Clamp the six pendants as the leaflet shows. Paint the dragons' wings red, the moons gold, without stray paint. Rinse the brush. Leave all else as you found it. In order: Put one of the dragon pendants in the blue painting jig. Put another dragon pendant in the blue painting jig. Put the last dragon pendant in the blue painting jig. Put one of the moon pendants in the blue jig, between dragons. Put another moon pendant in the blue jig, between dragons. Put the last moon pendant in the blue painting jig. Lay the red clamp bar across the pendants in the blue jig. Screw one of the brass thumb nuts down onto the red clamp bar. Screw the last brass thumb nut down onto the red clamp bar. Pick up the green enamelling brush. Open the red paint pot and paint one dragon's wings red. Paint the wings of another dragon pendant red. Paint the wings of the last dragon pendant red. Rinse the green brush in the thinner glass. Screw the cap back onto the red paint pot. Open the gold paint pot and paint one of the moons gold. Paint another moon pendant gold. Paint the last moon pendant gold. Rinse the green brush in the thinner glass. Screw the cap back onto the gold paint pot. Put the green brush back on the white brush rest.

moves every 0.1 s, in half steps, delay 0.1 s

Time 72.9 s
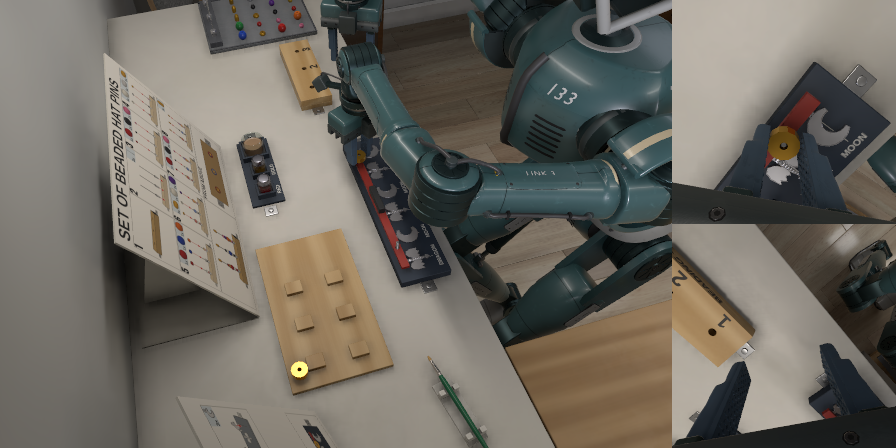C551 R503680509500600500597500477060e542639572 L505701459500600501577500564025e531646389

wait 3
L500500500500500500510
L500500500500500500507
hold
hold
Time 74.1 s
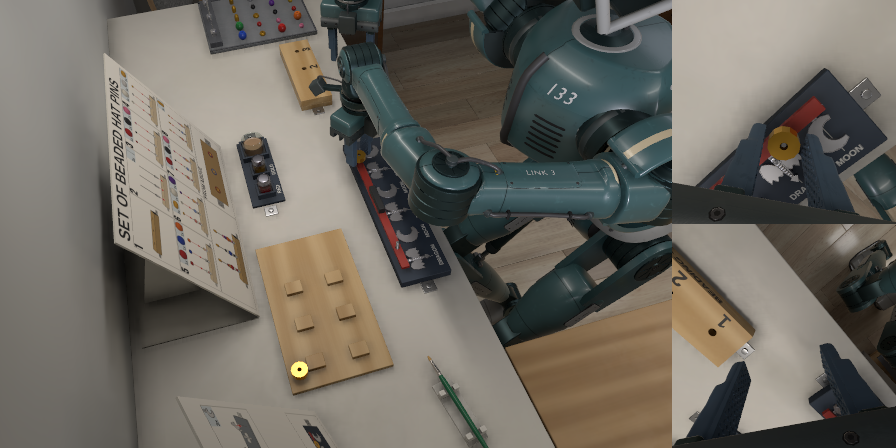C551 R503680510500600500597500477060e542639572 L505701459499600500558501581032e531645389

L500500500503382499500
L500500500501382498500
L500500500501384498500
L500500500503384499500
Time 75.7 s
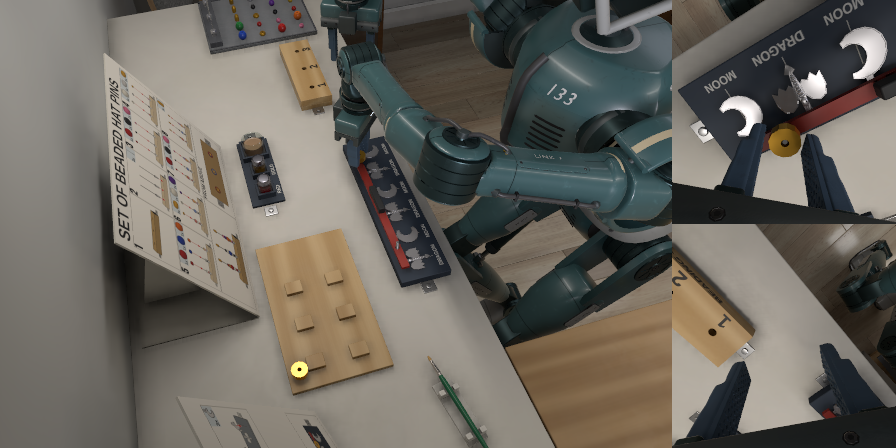C551 R503680510500600500597500477060e542639572 L505701459500600501466500406032e533636390

L502500501503384499500
L500500500503384499500
L500500500501382498500
L500500500500382500500
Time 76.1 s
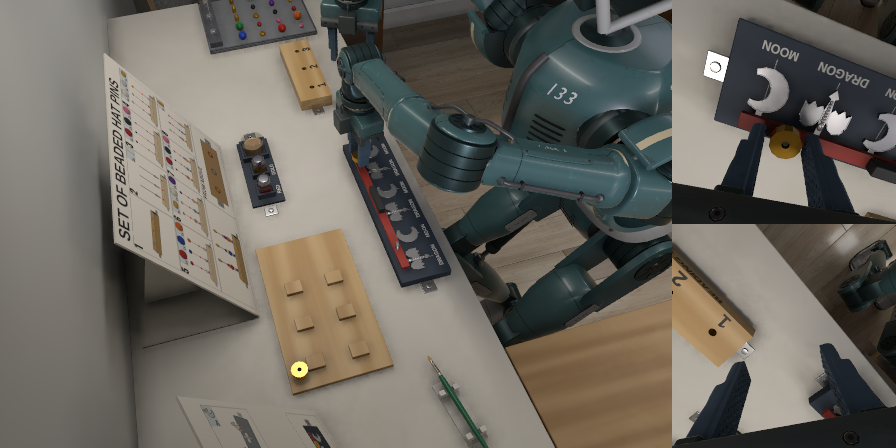C551 R503680509500600500597500477060e542639572 L505701459499600501549501413032e534631391

L500500500500384500500
L500500500503384499500
L500500500503412499500
L500500500500458500500
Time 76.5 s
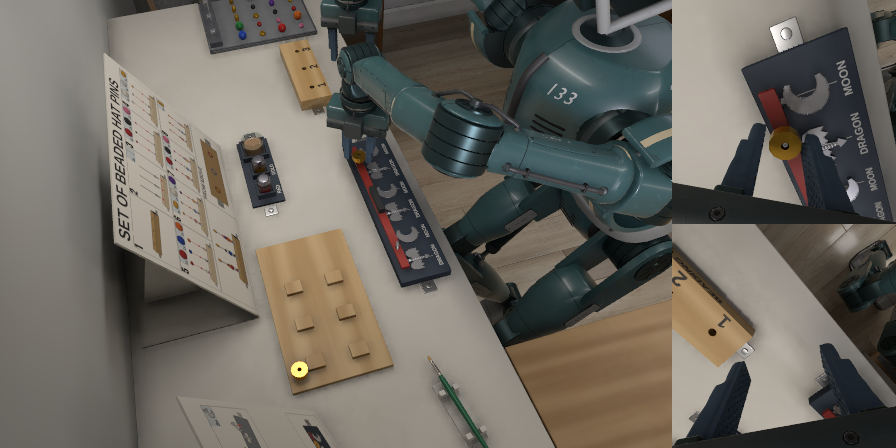C551 R503680510500600500597500477060e542639572 L505701459499600501598501480032e536627393

hold
hold
L500500500500502500489
hold
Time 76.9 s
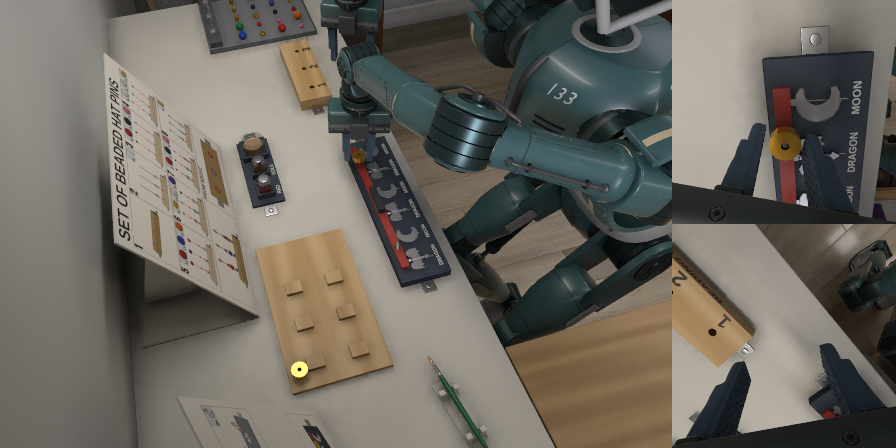C551 R503680510500600500597500477060e542639572 L505701459499600500600501498032e536626394

hold
hold
hold
L498500499500530500500
L498500499500576500500
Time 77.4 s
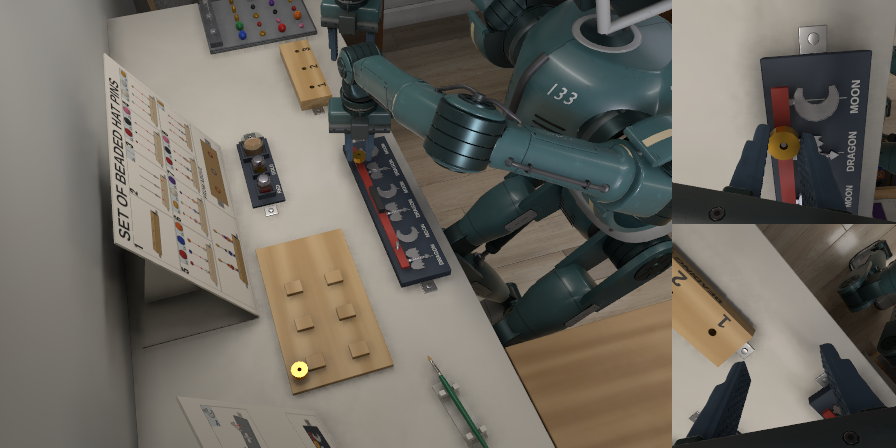C551 R503680509500600500597500477060e542639572 L505701459499600500600501498025e536626394

L498500499499608502500
L498500499499616502500
L497500501499618502500
L496500501499618502500
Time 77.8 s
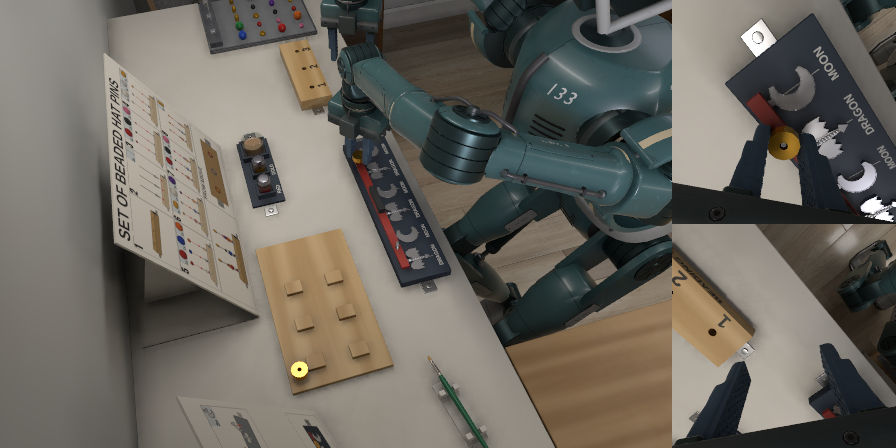C551 R503680510500600500597500477060e542639572 L505701459500600501577501436025e535630392

L496500501499618502500
L496500501499618502500
L496500501499618502500
L496500501499618504500
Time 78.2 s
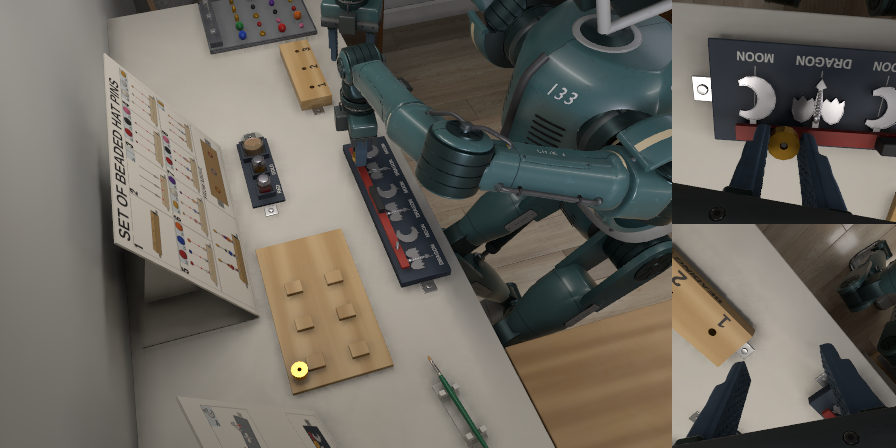C551 R503680509500600500597500477060e542639572 L505701459500600501501501400025e533634390

L495500503499618504500
L495500503499618502500
L495500503499618502500
L497500503499618502500
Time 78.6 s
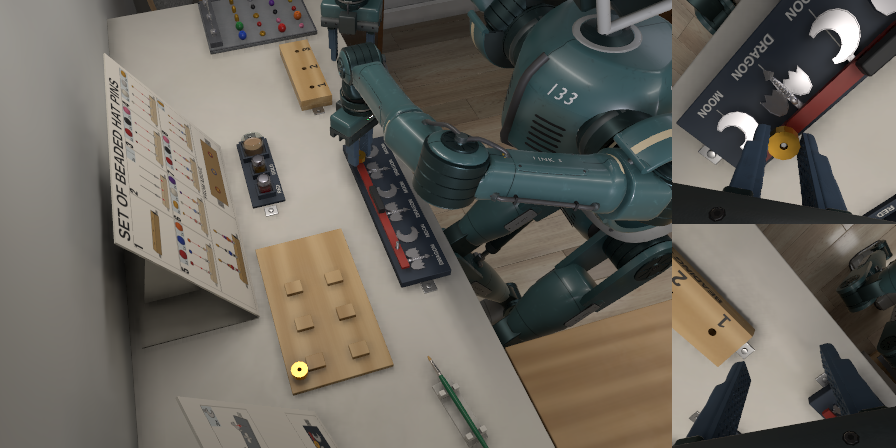C551 R503680509500600500597500477060e542639572 L505701459500600500425500434025e533638390

L497500503501618503500
L497500503501618503500
L497500503501620503500
L497500503499618502500
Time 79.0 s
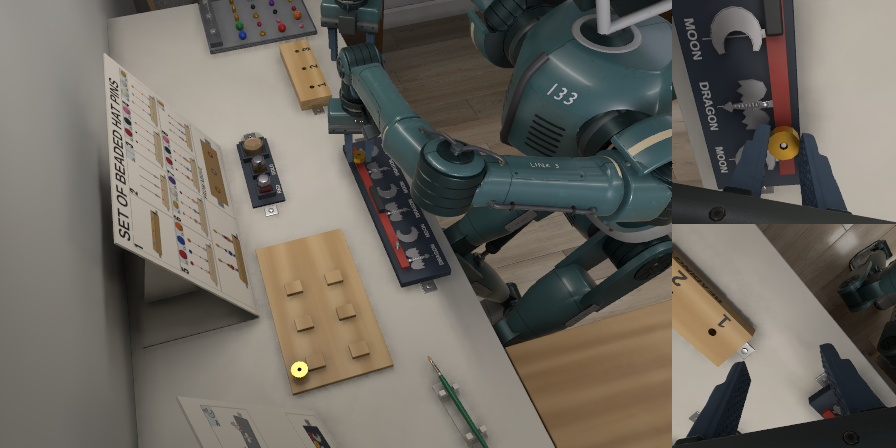C551 R503680509500600500597500477060e542639572 L505701458500600500401500514025e532641389

L497500503499618502500
L497500503501620503500
L499500504501620503500
L499500504501618503500
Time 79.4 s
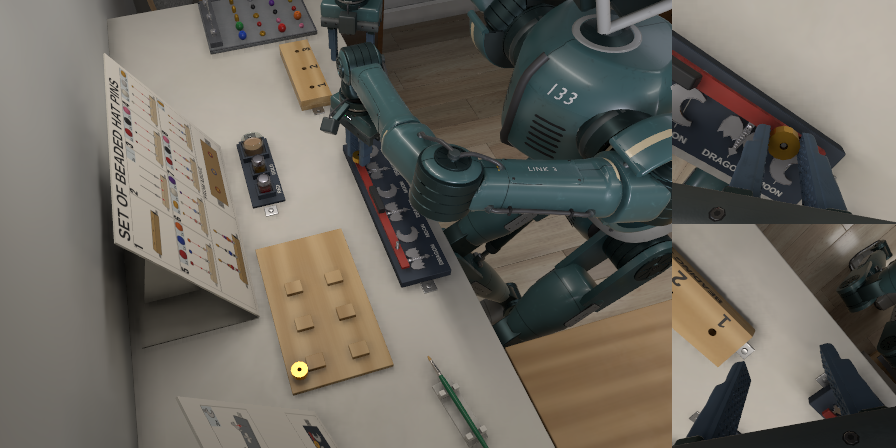C551 R503680509500600500597500477060e542639572 L505701459500600500446500584025e532644389

L499500502501618503500
L499500502499618502500
L497500501499618502500
L497500501499618502500
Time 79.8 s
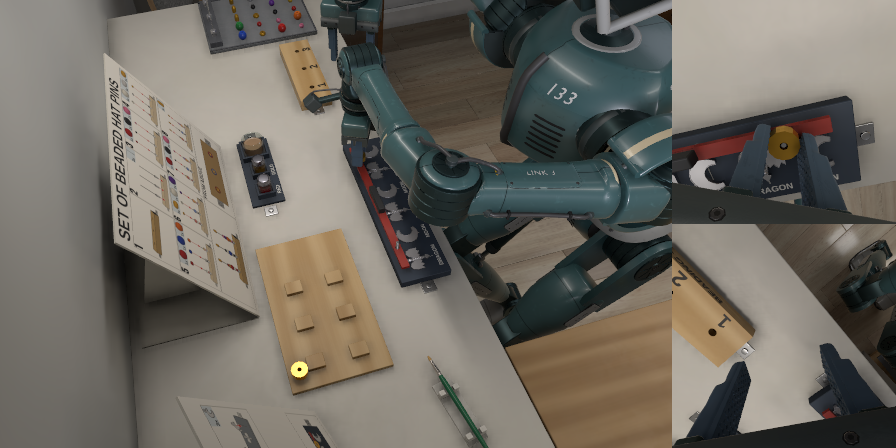C551 R503680510500600500597500477060e542639572 L505701459500600500529500596025e531645389

L497500501499588502500
L497500501499542502500
hold
hold
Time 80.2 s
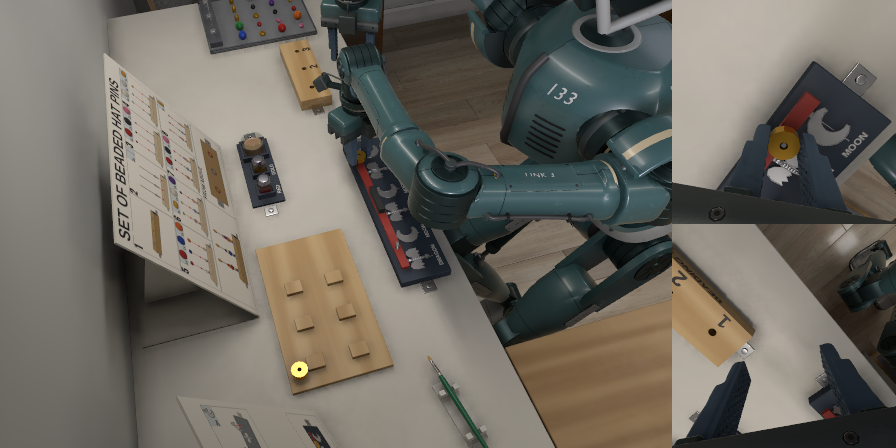C551 R503680509500600500597500477060e542639572 L505701459500600501579500562025e531647388

L500500500500500500500
hold
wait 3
L500500500500500500510
L500500500500500500507
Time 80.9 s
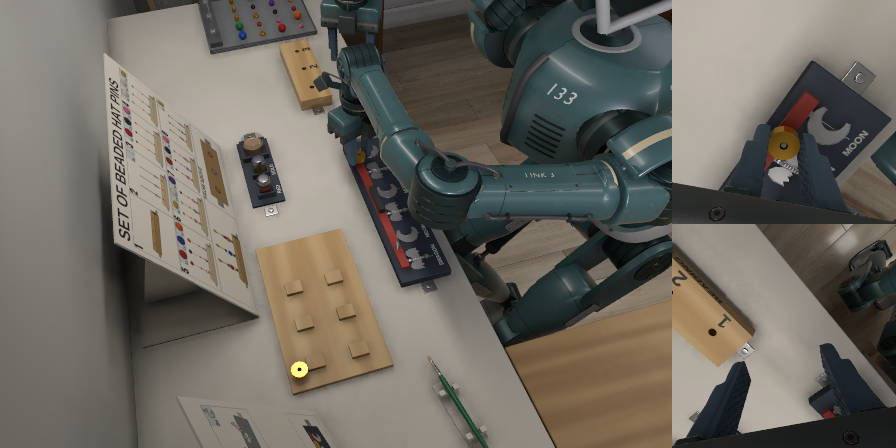C551 R503680510500600500597500477060e542639572 L505701459500600501579500561026e531647388

hold
hold
L500500500499476502500
L498500499499432502500
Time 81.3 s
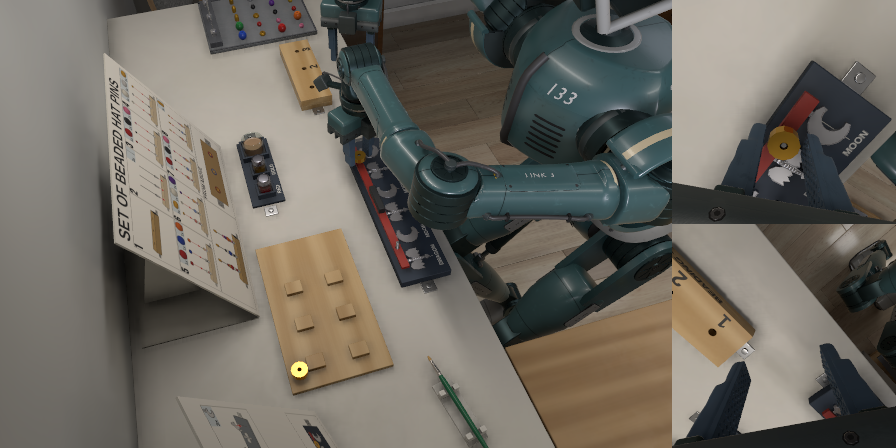C551 R503680510500600500597500477060e542639572 L505701459500600501578500562032e531647388

L497500501500398500500
L499500502503384499500
L500500500503382499500
L501500498503382499500
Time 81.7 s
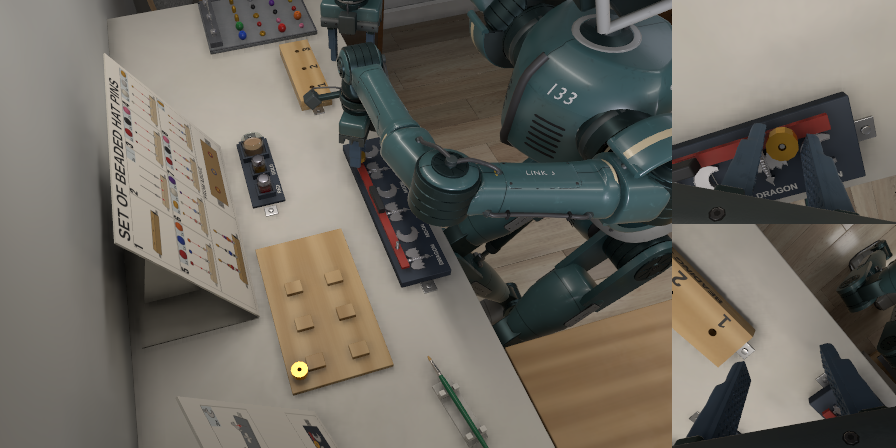C551 R503680510500600500597500477060e542639572 L505701459499600500516500599032e531646389

L500498500503382499500
L500498500500382500500
L500500500500384500500
L500502500503384499500
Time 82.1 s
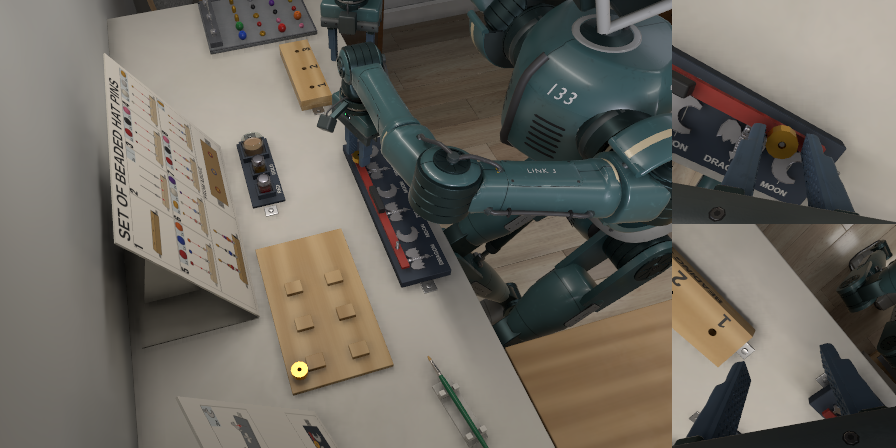C551 R503680509500600500597500477060e542639572 L505701459499600500436499577032e532644389

L500500500503382499500
L500500500503382499500e501484503
L500500500500382500500
L500500500500382500500
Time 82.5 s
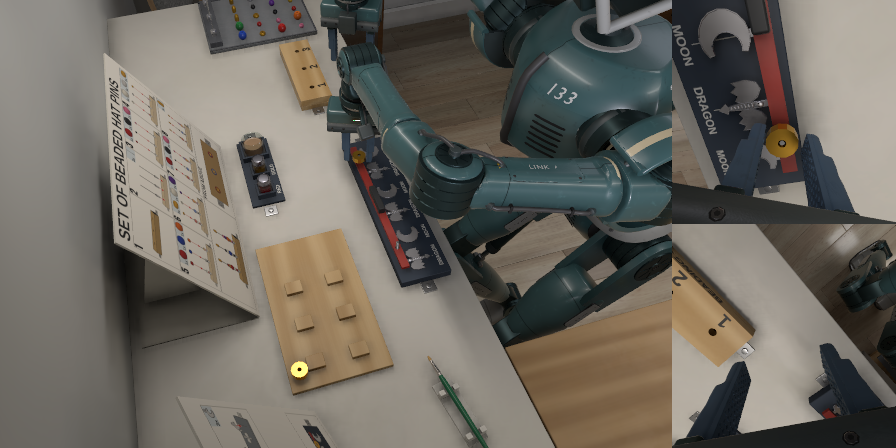C551 R503680510500600500597500477060e542639572 L505701459499600500400499501032e532642389

L500500500502382501500
L500500500503382499500
L500500500503382499500
L500500500502382501500
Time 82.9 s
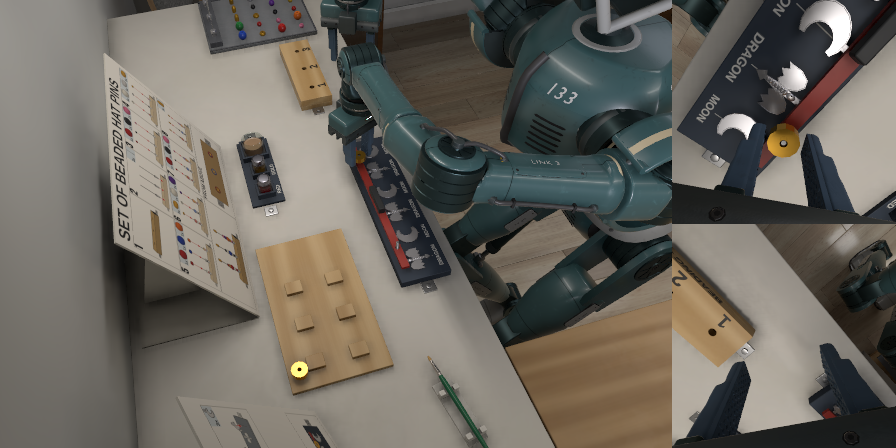C551 R503680509500600500597500477060e542638572 L505701459500600500434500425032e532639389

L500500500500384500500
L500500500501384498500
L500500500503382499500e505478506
L500500500502382501500
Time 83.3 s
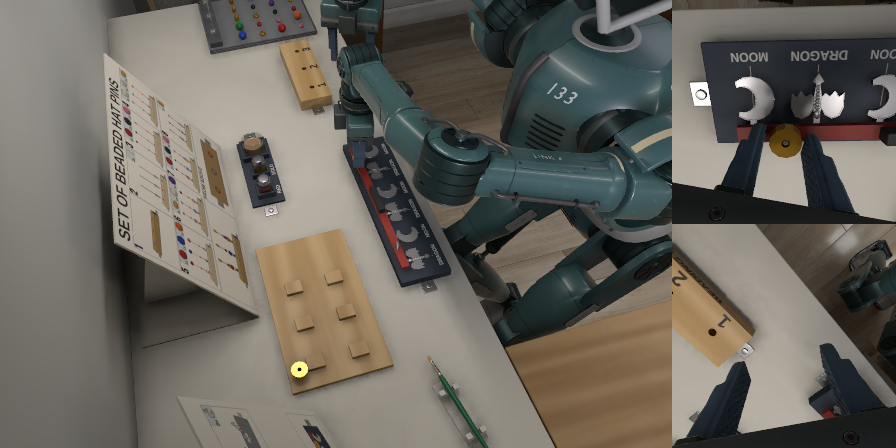C551 R503680510500600500597500477060e542638572 L505701459499600500514500401032e533637390

L500500500500382500500
L502500501501382498500
L500500500503382499500
L500500500503384499500
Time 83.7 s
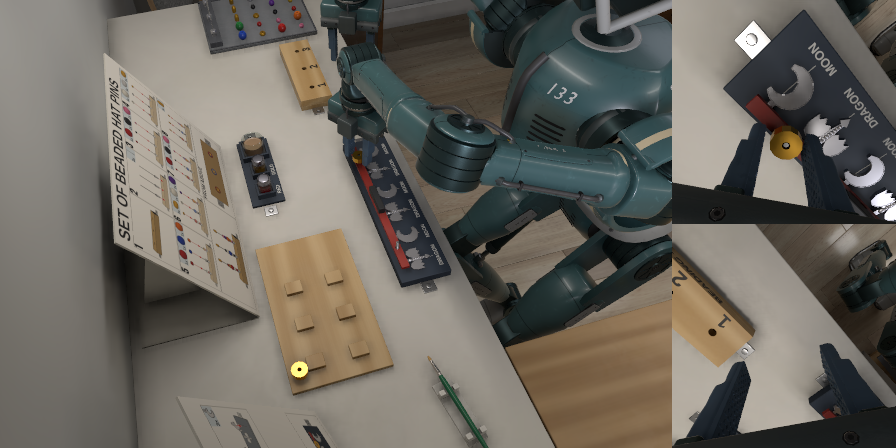C551 R503680510500600500597500477060e542639572 L505701459499600500584501446032e534632391

L500500500500404500500
L500500500500448500500
hold
hold
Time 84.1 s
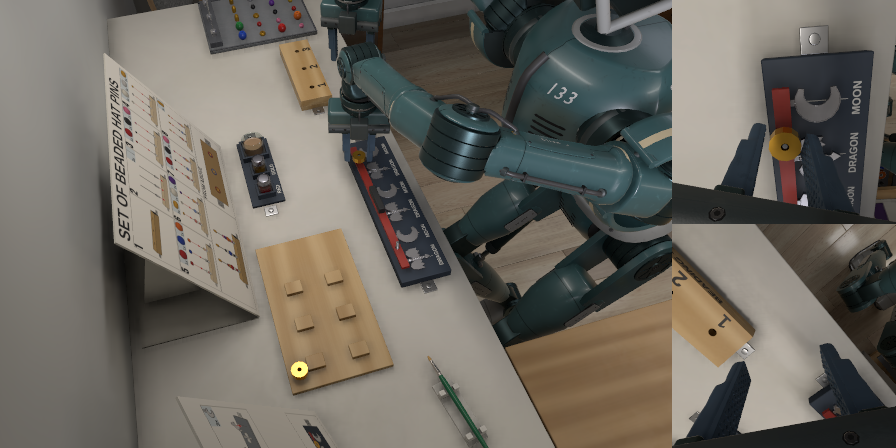C551 R503680510500600500597500477060e542638572 L505701459499600500600501498032e535629392

hold
L500500500500500500489
hold
hold
hold
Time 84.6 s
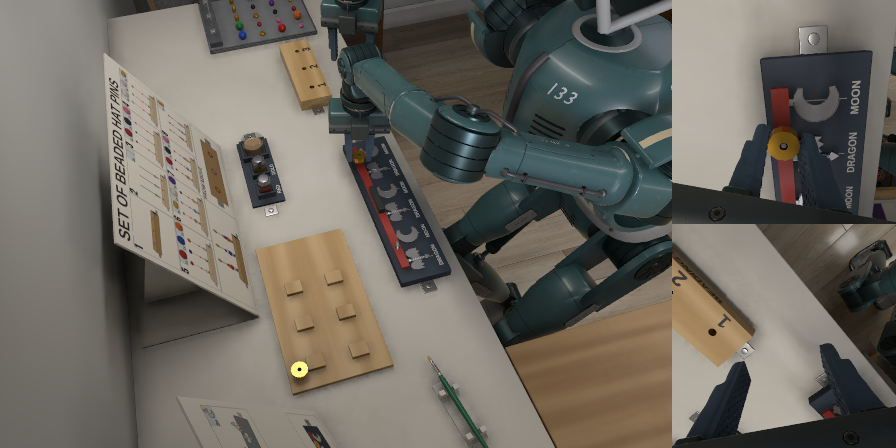C551 R503680509500600500597500477060e542638572 L505701459499600500600501498025e535629392

L498500499500522500500
L498500499500568500500
L498500499499604502500
L498500499497616501500
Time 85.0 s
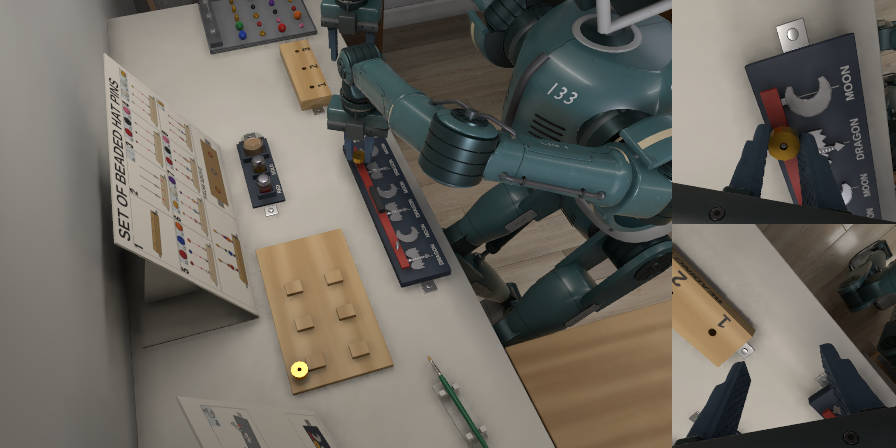C551 R503680510500600500597500477060e542639572 L505701459500600501594501467025e534630392

L496500499497618501500
L496500501499618502500
L496500501499620502500
L496500501499620502500
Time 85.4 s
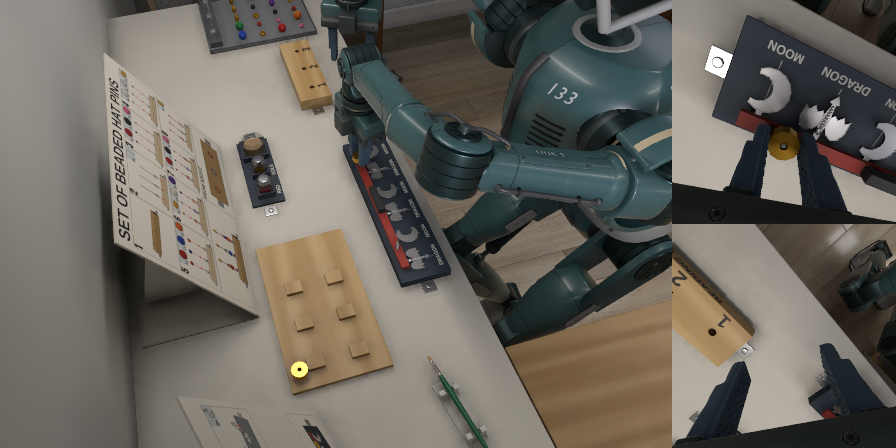C551 R503680509500600500597500477060e542639572 L505701459500600500537500407025e533635390

L496500501499618502500
L496500501499618502500
L495500503499620504500
L495500503499620504500
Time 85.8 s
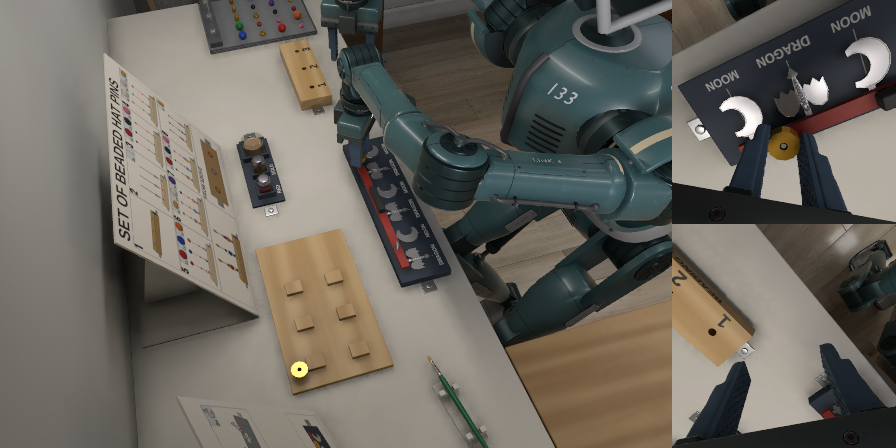C551 R503680509500600500597500477060e542639572 L505701459500600500453500412025e532638389

L495500503499620502500
L495500503499620502500
L497500503499618502500
L497500503501618503500
